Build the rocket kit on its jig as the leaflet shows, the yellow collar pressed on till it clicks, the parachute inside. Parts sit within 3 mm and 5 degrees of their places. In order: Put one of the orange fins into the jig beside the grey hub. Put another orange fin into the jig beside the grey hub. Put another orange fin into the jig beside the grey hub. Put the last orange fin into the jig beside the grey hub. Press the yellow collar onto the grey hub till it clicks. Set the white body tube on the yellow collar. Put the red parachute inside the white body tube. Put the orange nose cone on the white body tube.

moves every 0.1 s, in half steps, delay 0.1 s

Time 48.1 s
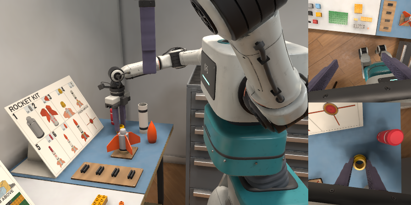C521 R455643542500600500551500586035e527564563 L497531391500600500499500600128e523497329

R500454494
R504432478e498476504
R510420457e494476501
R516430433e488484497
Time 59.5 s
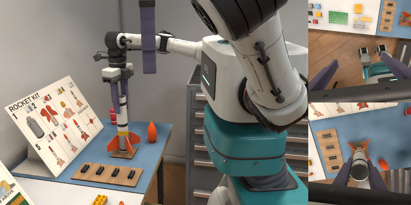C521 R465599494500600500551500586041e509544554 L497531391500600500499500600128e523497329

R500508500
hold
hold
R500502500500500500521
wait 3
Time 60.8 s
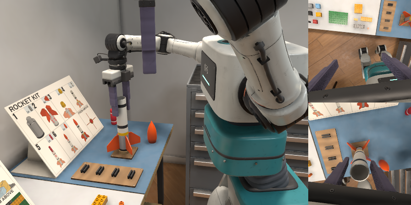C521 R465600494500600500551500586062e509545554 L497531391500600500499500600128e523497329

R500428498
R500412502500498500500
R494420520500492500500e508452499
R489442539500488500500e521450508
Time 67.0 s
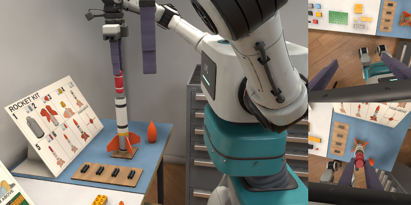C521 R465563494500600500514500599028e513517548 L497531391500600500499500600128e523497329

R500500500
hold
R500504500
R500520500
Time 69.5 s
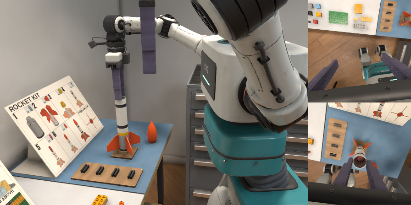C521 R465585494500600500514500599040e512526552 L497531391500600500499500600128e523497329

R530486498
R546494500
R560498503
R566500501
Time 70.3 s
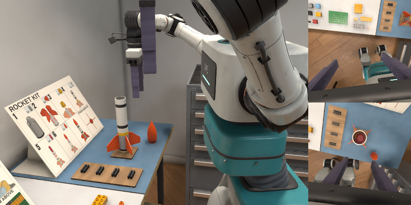C521 R483582494499600500514500599068e521526558 L497531391500600500499500600128e523497329

R500500500
hold
R500504502
R505516510
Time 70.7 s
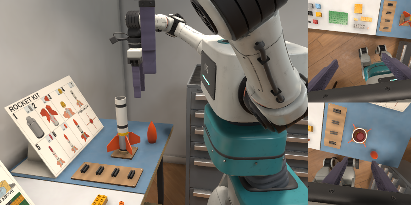C521 R484582494500600500514500599068e521526558 L497531391500600500499500600128e523497329

R510534521
R513556535
R518574546
R522582550
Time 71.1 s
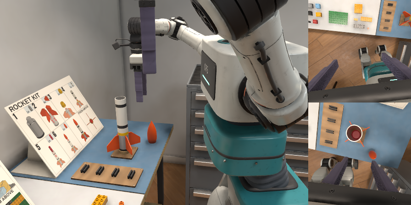C521 R486590499500600500514500599068e525531562 L497531391500600500499500600128e523497329

R522584552
R522582550
R520576548
R515558537
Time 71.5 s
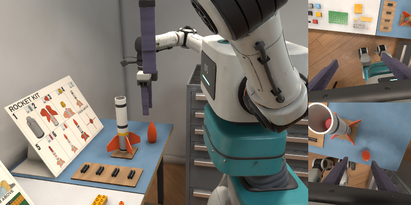C521 R491609510500600500514500599068e538542569 L497531391500600500499500600128e523497329

R510536523
R505518510
hold
hold
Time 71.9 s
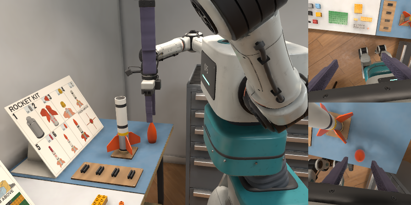C521 R493618516500600500514500599068e545546571 L497531391500600500499500600128e523497329

R500498500
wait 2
R500518500
R500538500
R500556500
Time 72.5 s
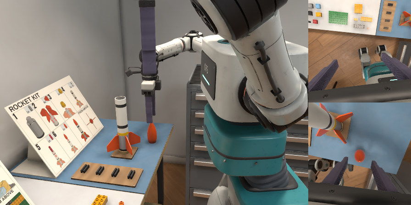C521 R493619516500600500514500599068e545546571 L497531391500600500499500600128e523497329

R500568500
R500572502e484502497 Le500500500
R500564502
R500546500
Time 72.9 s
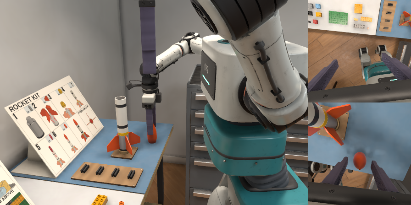C521 R493634516501600500514500599068e542548570 L497531391500600500499500600128e523497329

R502530500
R500514500
hold
hold
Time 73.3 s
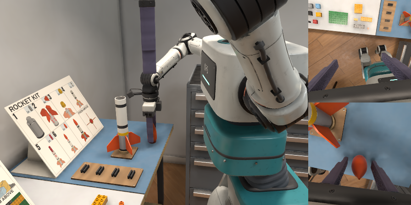C521 R493641516500600500514500599068e540548570 L497531391500600500499500600128e523497329

R500498498500500500460
hold
R500500500
hold
hold
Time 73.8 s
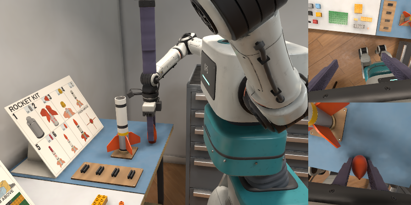C521 R493641516500600500514500599041e540548570 L497531391500600500499500600128e523497329

hold
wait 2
R500478500
R500452500
R500424500
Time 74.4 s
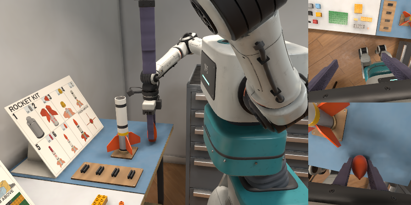C521 R493638516500600500514500599040e540548570 L497531391500600500499500600128e523497329

R500404500
R500394500
R500392500
R498394498
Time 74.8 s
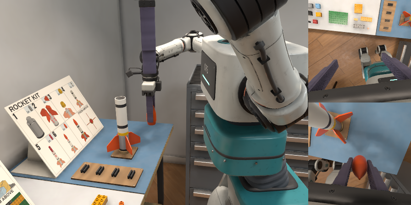C521 R493616516499600500514501599040e545546571 L497531391500600500499500600128e523497329

R492396495
R477400484e459456487
R460408469
R443422457
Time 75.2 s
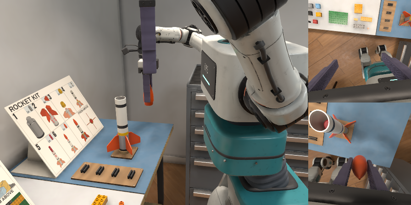C521 R490593513500600500514500599040e541540569 L497531392500600500499500600128e523497329

R434434448
R430440444
R430444446
R436454451
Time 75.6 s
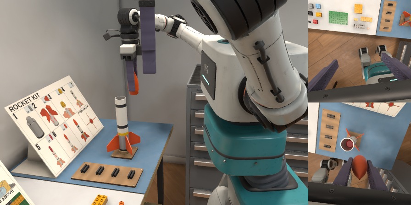C521 R476578502501600500514500599040e523528560 L497531391500600500499500600128e523497329

R445472457
R464502473e474486474
R483526489
R494522498
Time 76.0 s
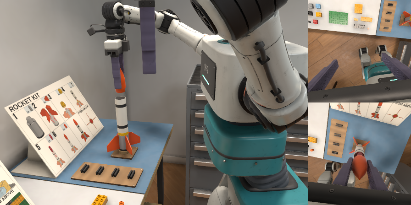C521 R465575494501600500514500599040e513522551 L497531391500600500499500600128e523497329

hold
hold
R500500500
R500502500
R500512500
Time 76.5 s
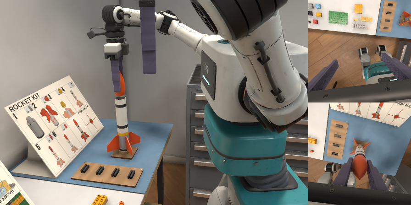C521 R465577494500600500514500599040e512523551 L497531391500600500499500600128e523497329

R500524500
R500526500
R502522500
R502520500
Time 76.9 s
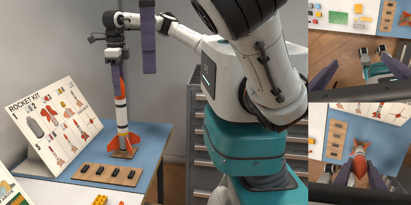C521 R465582494500600500514500599040e512524551 L497531391500600500499500600128e523497329

R500518500
hold
R500504500
hold
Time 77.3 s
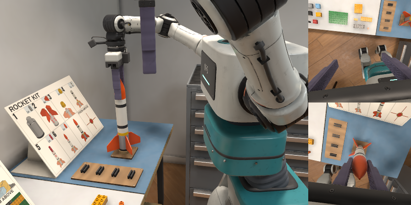C521 R465585494500600500514500599040e512526552 L497531391500600500499500600128e523497329

hold
R500502500500500500521
hold
hold
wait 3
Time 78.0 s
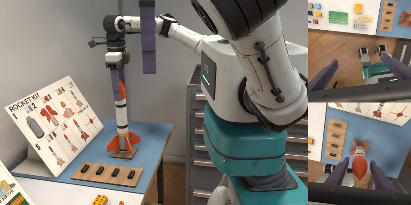C521 R465585494500600500514500599061e512526552 L497531391500600500499500600128e523497329

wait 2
R500478500500500500528
R500454500
R500432500
R502420500
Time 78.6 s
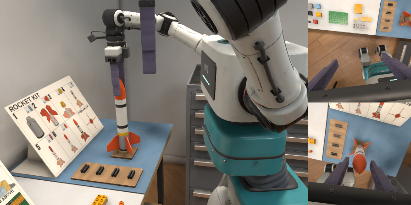C521 R465578494500600500514500599061e512524551 L497531391500600500499500600128e523497329

R514420499e509464489
R530428500
R554452500
R574478500
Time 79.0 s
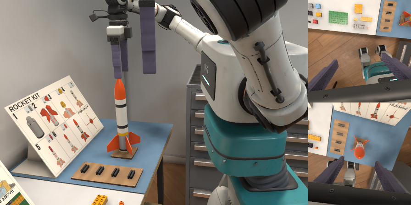C521 R470561494500600500514500599089e514517550 L497531391500600500499500600128e523497329

R584490503
R584496503
R568498502
R548500500
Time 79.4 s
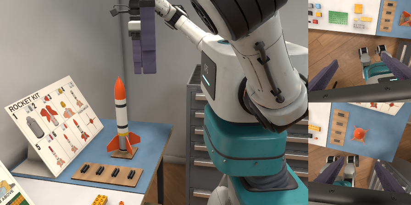C521 R488559494499600500514500599089e522518555 L497531391500600500499500600128e523497329

R524500500
hold
hold
hold
